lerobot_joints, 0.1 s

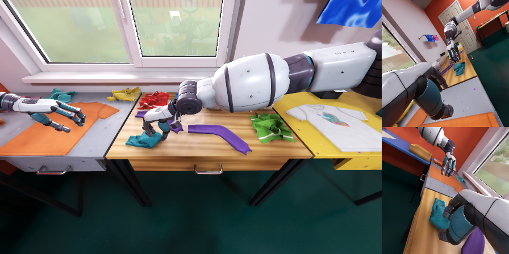R joints 139 28 -111 112 77 -28 25, 662 150 817, 5 15 -99, 35 93 15, 36, tips 22 30 153, 29 86 155, 5 86 154. L joints 105 80 -71 80 145 -74 -85, 689 526 848, 11 -36 -93, -26 89 -37, 50, tips 21 -23 154, 30 -93 155, 5 -93 155. Torso joints 266. Base. Head 0 42. Camera 266 0 1221, 74 0 -67, 0 -100 0
{"right_j1.pos": 139.1, "right_j2.pos": 28.1, "right_j3.pos": -111.2, "right_j4.pos": 112.2, "right_j5.pos": 76.6, "right_j6.pos": -27.7, "right_j7.pos": 24.5, "right_grip.pos": 30, "right_thumb_x.pos": 21.6, "right_thumb_y.pos": 30.4, "right_thumb_z.pos": 153.3, "right_index_x.pos": 29.4, "right_index_y.pos": 86.4, "right_index_z.pos": 154.6, "right_middle_x.pos": 5.4, "right_middle_y.pos": 86.3, "right_middle_z.pos": 154.4, "left_j1.pos": 105.1, "left_j2.pos": 79.9, "left_j3.pos": -71.3, "left_j4.pos": 80.3, "left_j5.pos": 145.3, "left_j6.pos": -74.4, "left_j7.pos": -84.6, "left_grip.pos": 42, "left_thumb_x.pos": 21.1, "left_thumb_y.pos": -22.5, "left_thumb_z.pos": 153.6, "left_index_x.pos": 29.9, "left_index_y.pos": -92.9, "left_index_z.pos": 154.7, "left_middle_x.pos": 5.5, "left_middle_y.pos": -93.2, "left_middle_z.pos": 154.6, "t1.pos": 265.7, "forward.pos": 0.0, "left.pos": 0.0, "turn_left.pos": 0.0, "pan.pos": 0.1, "tilt.pos": 41.9}

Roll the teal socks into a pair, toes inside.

{"right_j1.pos": 138.6, "right_j2.pos": 27.8, "right_j3.pos": -111.6, "right_j4.pos": 112.0, "right_j5.pos": 75.3, "right_j6.pos": -27.2, "right_j7.pos": 25.4, "right_grip.pos": 31, "right_thumb_x.pos": 21.6, "right_thumb_y.pos": 29.8, "right_thumb_z.pos": 153.4, "right_index_x.pos": 29.4, "right_index_y.pos": 86.6, "right_index_z.pos": 154.6, "right_middle_x.pos": 5.3, "right_middle_y.pos": 86.6, "right_middle_z.pos": 154.5, "left_j1.pos": 105.1, "left_j2.pos": 79.9, "left_j3.pos": -71.3, "left_j4.pos": 80.3, "left_j5.pos": 145.3, "left_j6.pos": -74.4, "left_j7.pos": -84.6, "left_grip.pos": 42, "left_thumb_x.pos": 20.9, "left_thumb_y.pos": -22.3, "left_thumb_z.pos": 153.6, "left_index_x.pos": 29.7, "left_index_y.pos": -92.5, "left_index_z.pos": 154.5, "left_middle_x.pos": 5.5, "left_middle_y.pos": -93.4, "left_middle_z.pos": 154.7, "t1.pos": 265.2, "forward.pos": 0.1, "left.pos": 0.1, "turn_left.pos": 0.0, "pan.pos": 0.0, "tilt.pos": 42.0}
